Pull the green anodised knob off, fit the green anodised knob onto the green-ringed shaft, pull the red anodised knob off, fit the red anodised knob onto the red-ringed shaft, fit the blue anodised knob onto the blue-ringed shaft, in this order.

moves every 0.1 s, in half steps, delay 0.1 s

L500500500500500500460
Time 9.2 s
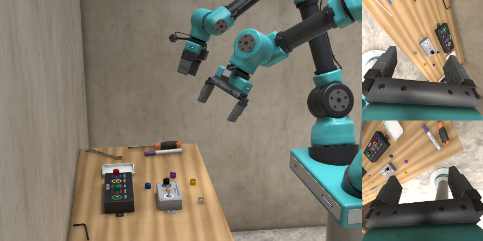C518 R505625783465593485532526591094 L521617644450586490427465559094

L490506505497506501460
L477514511495514502460
L460526518492522504460
L447534524490530505460
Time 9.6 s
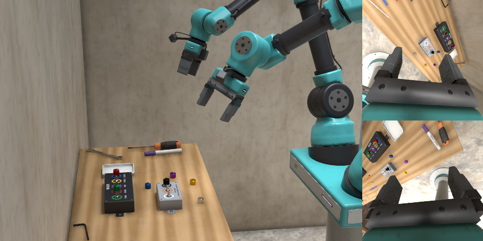C518 R505625783465593485532526591094 L518619646449585492432466565071

L439540530490536505462
L436540531492538506500
L436542531491536508500
L437542529490536509500
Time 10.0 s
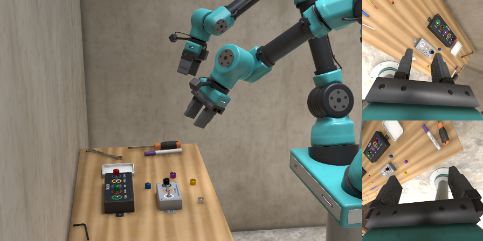C518 R505625783465593486532526591094 L504627652445583500453469583035

L436542531492538510500
L436542531492538510500
L436544531492538510500
L438544532494538511500
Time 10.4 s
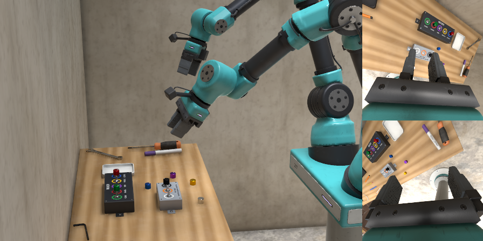C518 R505625783465593486532526591094 L491637659441580510480473594028

L439544530494536511500
L439544530494536513500
L439542530495536513500
L439544530495536515500
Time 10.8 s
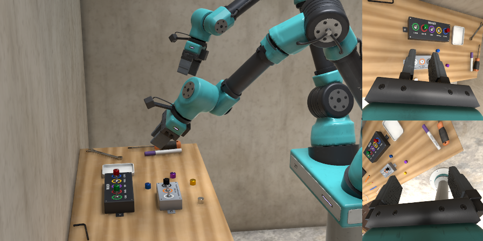C518 R505625783465593486532526591094 L478647666439576523508477597028

L439546530497536516500
L439546530497536516500
L440546528496534518500
L443548529496534518500
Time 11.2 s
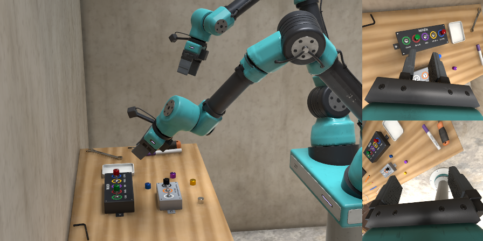C518 R505625783465593486532526591094 L465657673439570537536483592028

L443550529495534520500
L443554525497532520500
L447554526497530520500
L454554524497528520500
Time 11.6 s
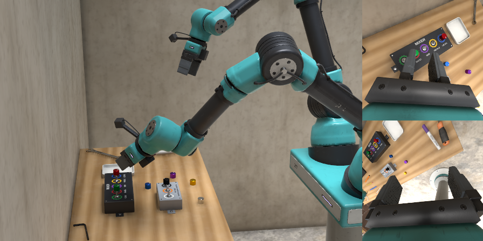C518 R505625783465593486532526591094 L453669679441563551560492580028

L464550517499522516500
L475546511498514512500
L487530506
L495512502501502503500
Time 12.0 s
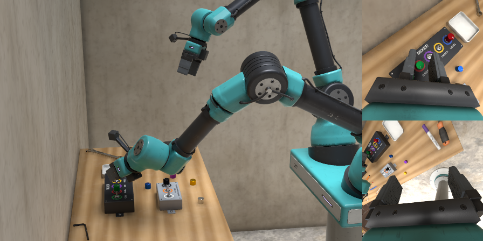C518 R505625783465593485532526591094 L446679683442558558571500570028

hold
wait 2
L500502500
L499510502
L501518503
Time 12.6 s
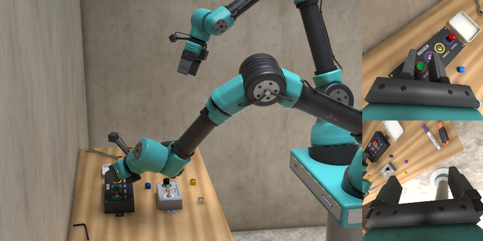C518 R505625783465593485532526591094 L446680683442557559571500570028

L499526502
L500530500
L500526500
L500516500
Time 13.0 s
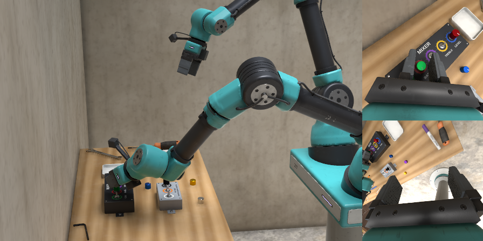C518 R505625783465593485532526591094 L446685683442557559571500570028

hold
hold
L500500500499500502472
hold
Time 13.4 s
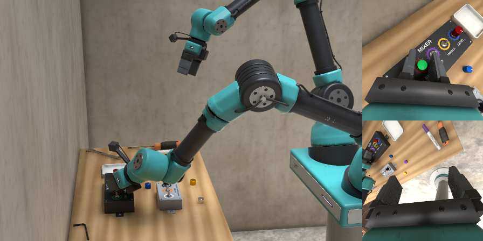C518 R505625783465593485532526591094 L446687683442557559571500570028

hold
hold
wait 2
L500494500
L500488500
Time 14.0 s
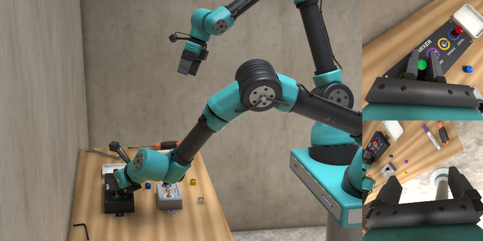C518 R505625783465593485532526591094 L446687683442557558571501570019

L500480500
L500476500500500500500
L500476500
L500486500
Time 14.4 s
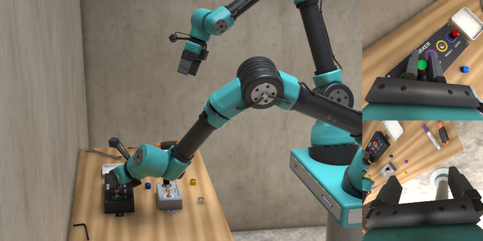C518 R505625783465593485532526591094 L446684683442557558571501570019

L500492500
hold
hold
hold
L501500498498494495500
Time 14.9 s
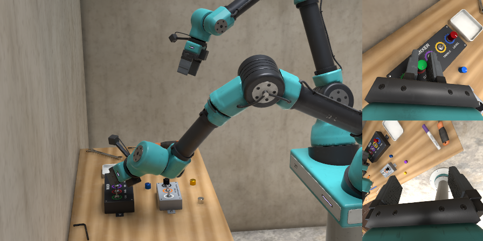C518 R505625783465593485532526591094 L446682683442557558571501570019

L501498496496486488500
L500496494494478481500
L501500492491474478500
L501502492490470480500
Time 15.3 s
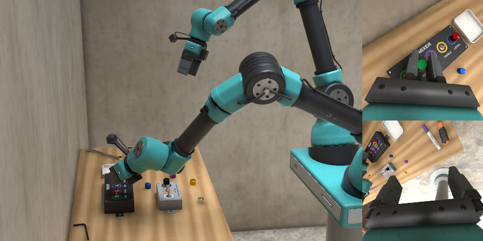C518 R505625783465593485532526591094 L446682683442563551564497577019

L501500492489468482500
L502500494490470486500
L501500492493474489500
L502502494494476492500
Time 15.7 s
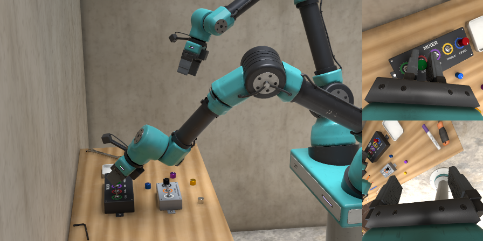C518 R505625783465593485532526591094 L446682681441574533545496589019

L503500491492470493500
L503500491489464494500
L504500489491462497500
L503500491492462499500
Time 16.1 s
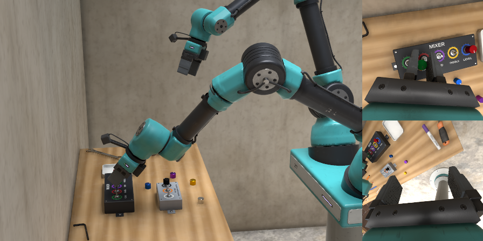C518 R505625783465593485532526591094 L446682679440579515523499597019

L504500489493464502500
L506500489492464504500
L506500489493462508500
L506500489492462510500
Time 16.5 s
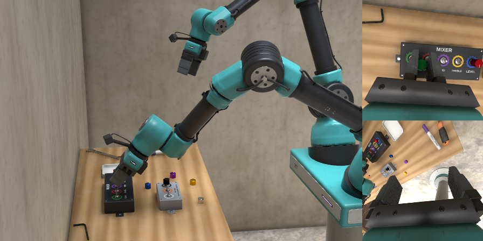C518 R505625783465593485532526591094 L447682676438578494496505600019

L506500489494464513500
L508500490494466517500
L508500490495468520500
L508500490495468520500
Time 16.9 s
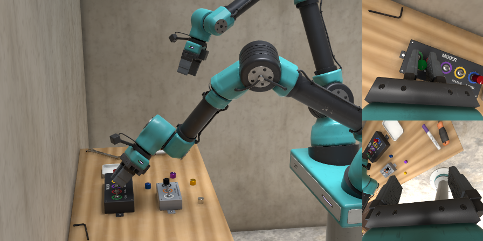C518 R505625783465593485532526591094 L449682674435571473468507594019

L507500492495472520500
L507502492497476520500
L504502493498482518500
L502504494498488512500
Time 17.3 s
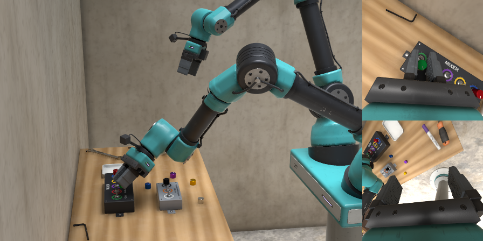C518 R505625783465593485532526591094 L450682672433560457448503585019

L501504498500494506500
hold
hold
hold
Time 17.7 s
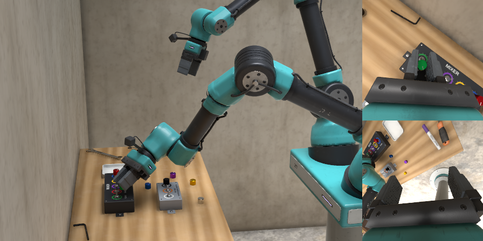C518 R505625783465593485532526591094 L451682671432556453443500582019

L487500494498498499500
L479502488
L480504489
L486504493
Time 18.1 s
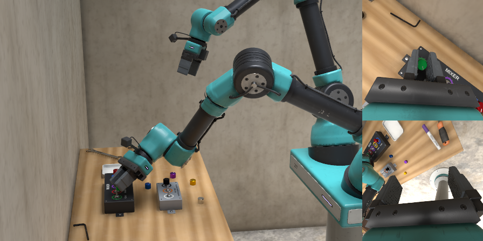C518 R505625783465593485532526591094 L448683670432556452442501582019

L492506497
L498508499
L500510500
L500512500
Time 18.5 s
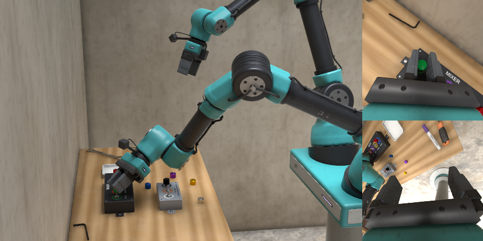C518 R505625783465593485532526591094 L446684669432556452443501582019

hold
L500504500501498498500
hold
hold
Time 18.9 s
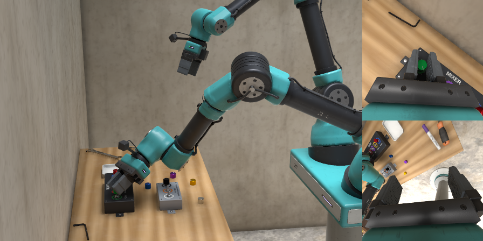C518 R505625783465593485532526591094 L446685669433556451442501581019

L500508500
L501514498
L501520498
L500522500
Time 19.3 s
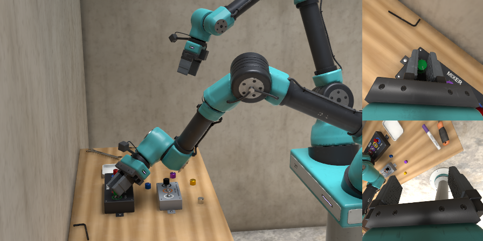C518 R505625783465593485532526591094 L446686669433556452442501581019

L500524500
L501522498
L501520498
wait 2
L500512500
L500506500
L500502500
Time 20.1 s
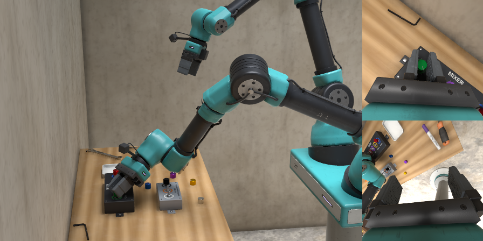C518 R505625783465593485532526591094 L446687669433556451442501581019

L501498498
hold
hold
L500498500500500500510
L500498500500500500509
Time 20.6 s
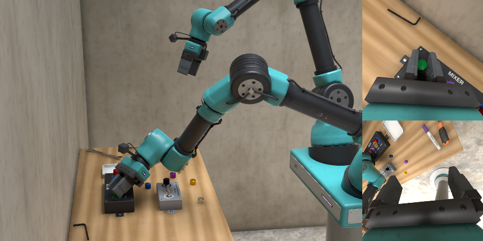C518 R505625783465593485532526591094 L446687669433556452442501581019

hold
hold
L502500501
hold
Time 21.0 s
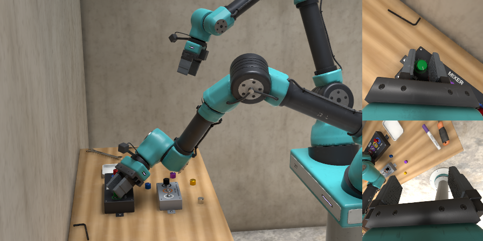C518 R505625783465593485532526591094 L446687669433556452442501581028

L500500500
hold
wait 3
L499480504
L500460513
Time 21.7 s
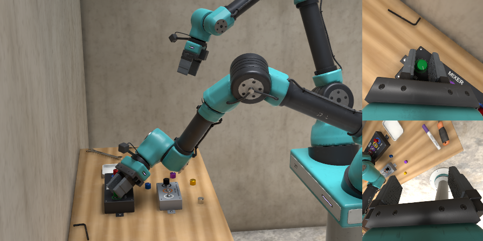C518 R505625783465593485532526591094 L446687669433556452442501581028

L497452539498494499500
L494454568496490499500
L494464587497488501500
L493476593497486501500
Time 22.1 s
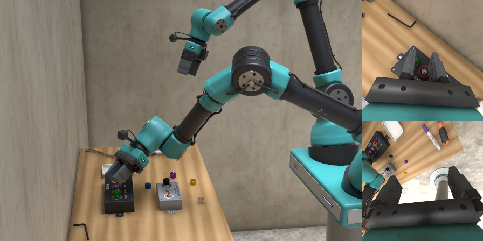C518 R505625783465593486532526591094 L446678677435556449439502579028

L493490595498484499500
L492496592500482500500
L494506585502484501500
L496516568502488501500
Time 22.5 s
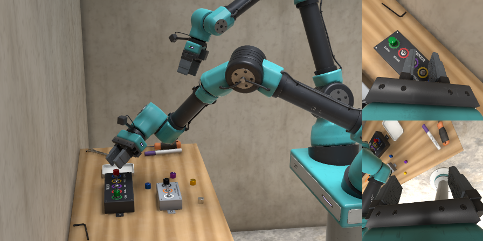C518 R505625783465593486532526591094 L444675698441555441430502572028

L497524546501490503500
L497528527
L499518510500498500500
hold
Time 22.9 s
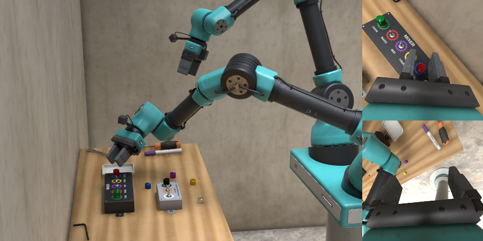C518 R505625783465593486532526591094 L443679708445556438425501566028

L500500500
hold
hold
L501510498
L501518498
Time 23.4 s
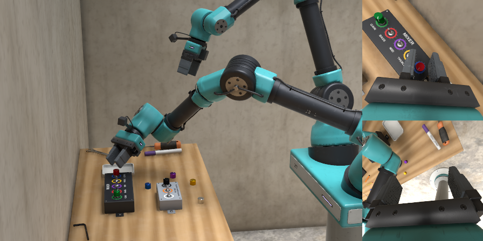C518 R505625783465593485532526591094 L443680709445556437425501566028

L500528500
L500530500
L500524500
L500514500
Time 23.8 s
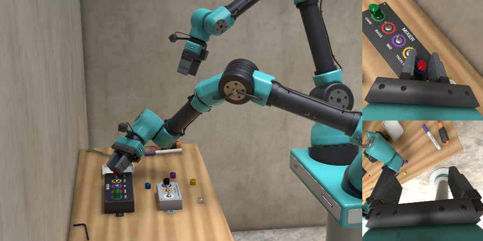C518 R505625783465593485532526591094 L444686708445556437425501566028

L500508500
hold
hold
L500498500500500500472
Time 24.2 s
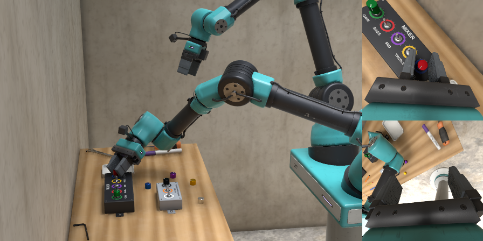C518 R505625783465593485532526591094 L444687708445556437425501566028

hold
hold
hold
hold
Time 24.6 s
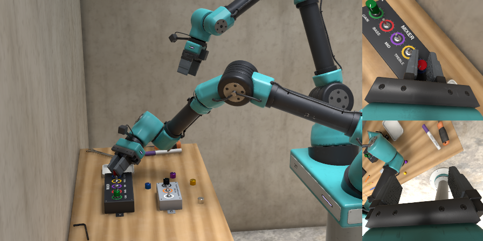C518 R505625783465593485532526591094 L443687709445556438425501566019

hold
L501494498
L501488498
L501482498
L501476498
L501474498
L501478498
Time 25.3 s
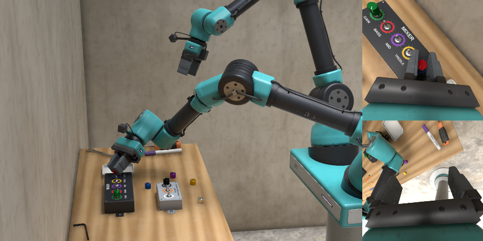C518 R505625783465593485532526591094 L443685709445556438425501566019

L500490500
hold
hold
L503490491498508499500
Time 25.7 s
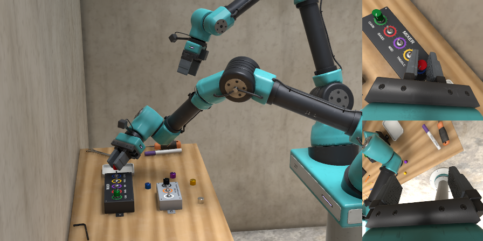C518 R505625783465593485532526591094 L443682708445556437425501566019

L505482479497518501500
L509480463497528501500
L511486455498534499500
L511490449498538499500
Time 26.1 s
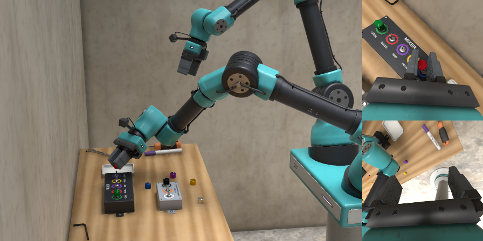C518 R505625783465593485532526591094 L444679704438554444434502575019

L512496447500540500500
L514500441503540499500
L514504441505538498500
L513508443505536498500
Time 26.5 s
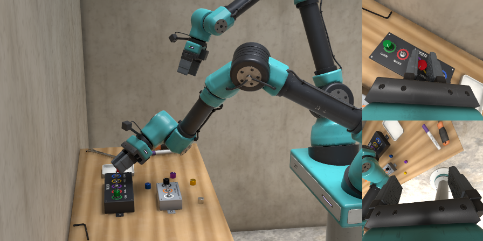C518 R505625783465593485532526591094 L447678693424554463458502591019

L511512449503532499500
L507518460503524499500
L505520474501516498500
L500512487500508500500
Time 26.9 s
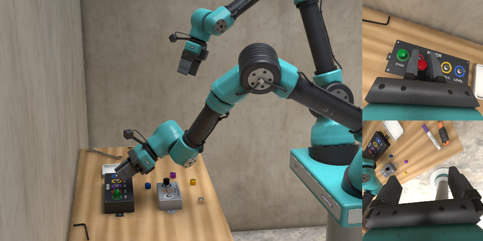C518 R505625783465593485532526591094 L450680682419556482479501598019

L499504496
hold
hold
L485502499
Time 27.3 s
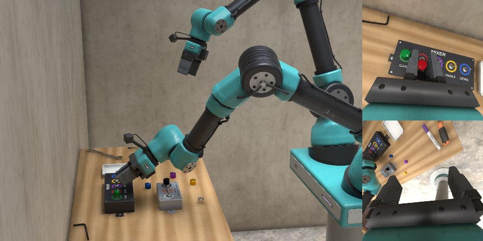C518 R505625783465593485532526591094 L450682681418556485482501598019

L475502500
L477504500
L483504500
L492508499
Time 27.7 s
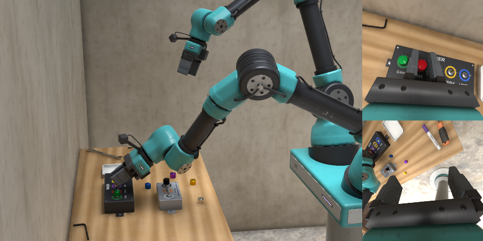C518 R505625783465593485532526591094 L446683681418556485482501598019

L498508499
L500510500
L500512500
L500508500
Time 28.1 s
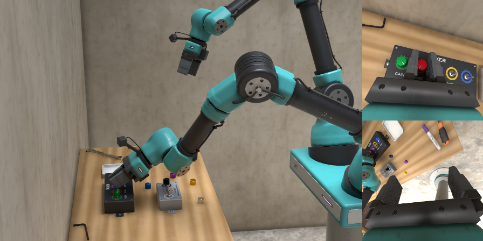C518 R505625783465593485532526591094 L445685681418556485482501598019

hold
hold
L500508500
L500514500
L500520500
